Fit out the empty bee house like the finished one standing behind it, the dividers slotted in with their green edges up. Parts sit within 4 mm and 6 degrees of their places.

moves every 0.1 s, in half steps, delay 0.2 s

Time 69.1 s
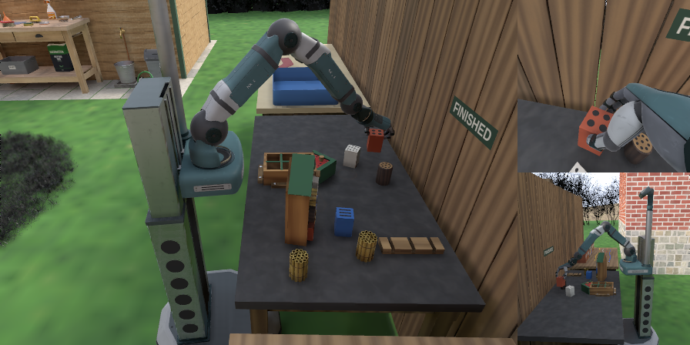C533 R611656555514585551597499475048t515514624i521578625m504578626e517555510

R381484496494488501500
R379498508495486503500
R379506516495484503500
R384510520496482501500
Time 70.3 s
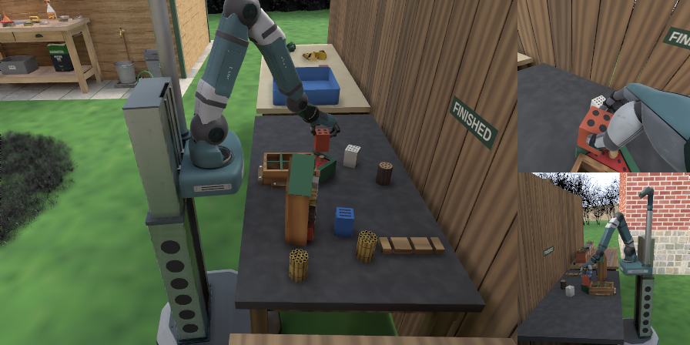C533 R559655555502588547600500496048t515514624i521578625m504578626e488536505

hold
B496500500
B486500500
R498498500 B472500500
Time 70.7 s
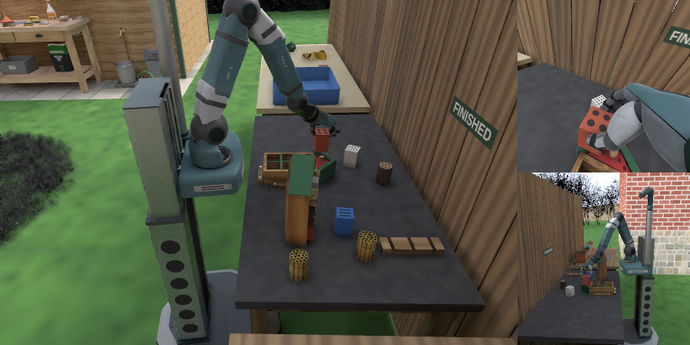C533 R559655555502588547600500496048t515514624i521578625m504578626e488536505

B458500501
B447500502
B440500502
B438500501
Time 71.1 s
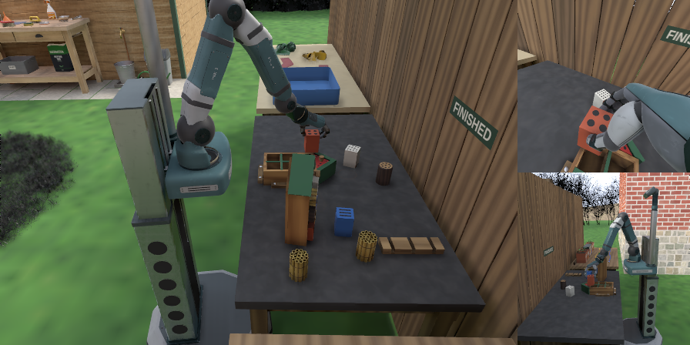C533 R546655554501588547600501496048t515514624i521578625m504578626e478536504

B441500501
B448500501
B458500501
B471500500
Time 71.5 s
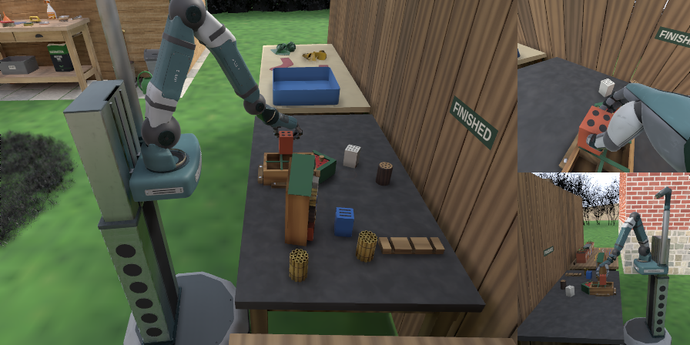C533 R520655552502588547600500496048t515514624i521578625m504578626e452536502

B486500500
R504500499500500500500
hold
hold
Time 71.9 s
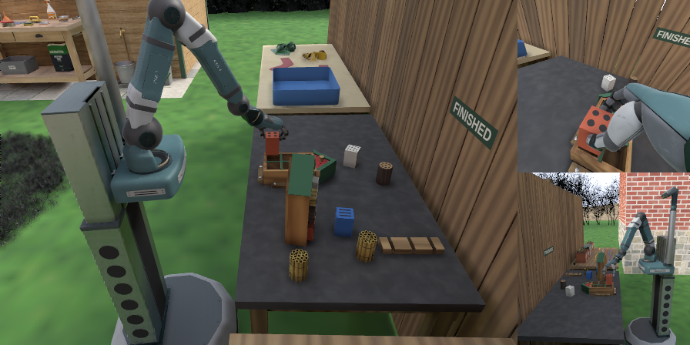C533 R509655551502588547600500496048t515514624i521578625m504578626e439536501

hold
hold
hold
R502502498502502500500t502514498i500493499
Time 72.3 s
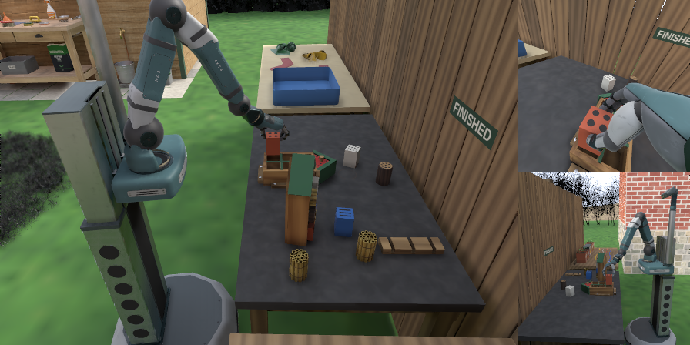C533 R510655551502588547600500496048t515514624i521578625m504578626e439536501

R503504495502504502500t502519497i500489498m499493498
R503512495502504502500t502520497
R502518498i500488498m500492498
R500522498
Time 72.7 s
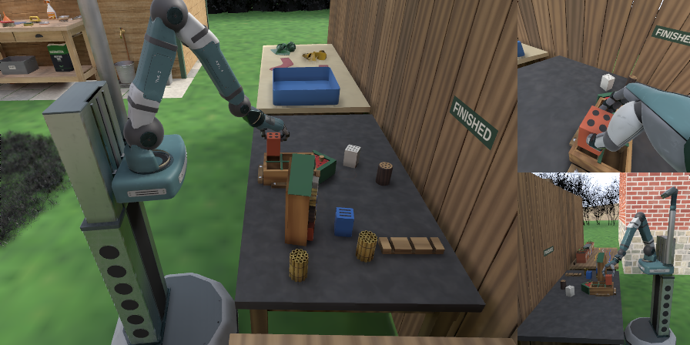C533 R510656551502588548600501495048t516515624i521577625m503578625e440536501

R500522500
R498522500
R498524502
R498534502
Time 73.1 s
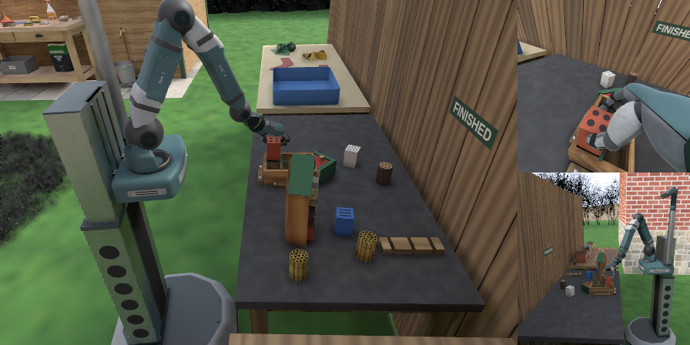C533 R511661551502588548600501494048t516515624i521577625m504578625e444538503

R498542502
R498546500
R498544500
R500534500
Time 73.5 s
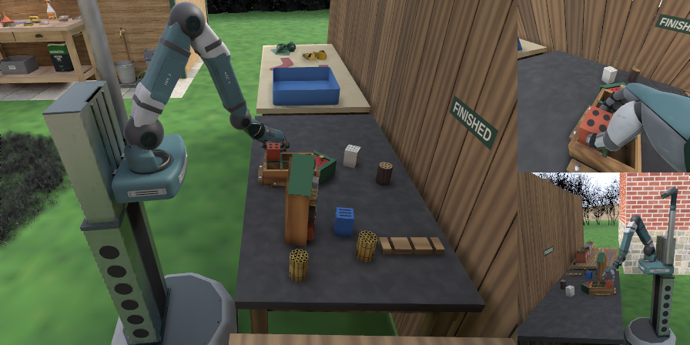C533 R510668551502588548600501494048t516515624i521577625m504578625e450542507

R500520500
R500508500
R498502498500500500500
hold
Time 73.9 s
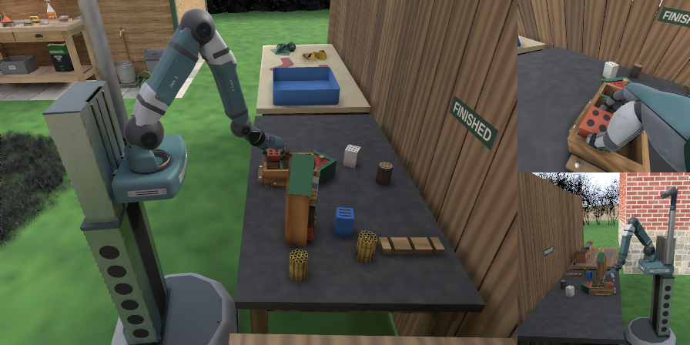C533 R510675551502587548600501494048t516515624i521577625m504578625e456547510

hold
R500498500500500500500
hold
hold
hold
